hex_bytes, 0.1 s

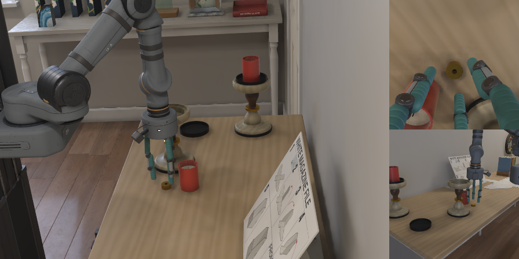R -153 884 1570, 0 100 0, -100 0 1, 56. Base. Camera 931, -3 43 90, 100 7 0

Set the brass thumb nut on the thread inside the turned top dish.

802801882800800800AC8800800800
